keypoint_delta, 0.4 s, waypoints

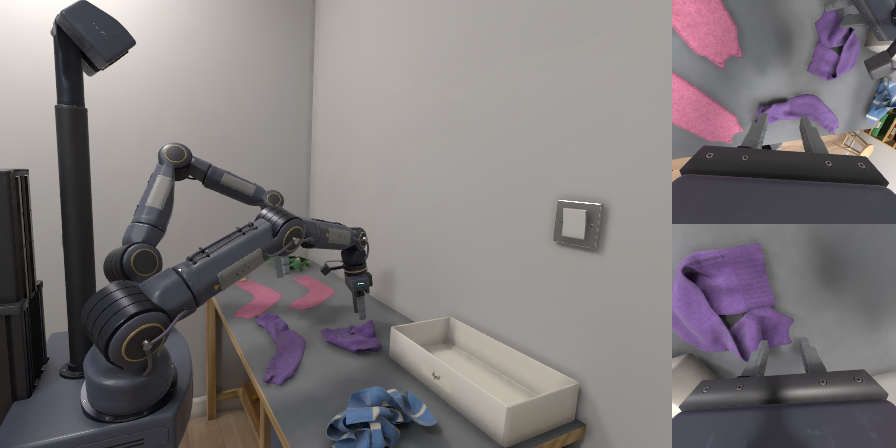R 87 421 1099, 15 99 3, -20 0 98, 44. L -149 320 1141, 22 91 -36, 47 -42 -78, 46. Base. Camera 1231, 1 14 99, 100 -4 0

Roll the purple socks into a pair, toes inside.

R503534500500501499501501499 L500500500
